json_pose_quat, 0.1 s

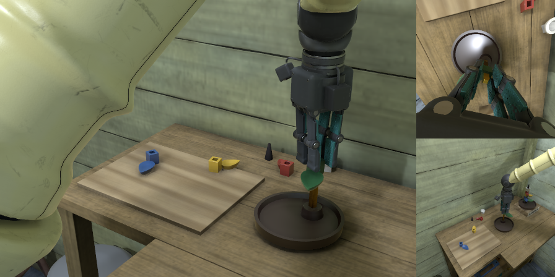R 759 -267 934, 0 -1 -100, 84 -54 1, 20. Camera 13 -518 1331, 77 47 -43, 52 -86 -2
{"arm": {"position": [0.759, -0.267, 0.934], "rotation": [0.005, 0.877, 0.480, -0.002], "gripper": 0.020}}

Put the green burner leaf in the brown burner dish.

{"arm": {"position": [0.759, -0.268, 0.898], "rotation": [0.002, 0.877, 0.480, 0.002], "gripper": 0.012}}
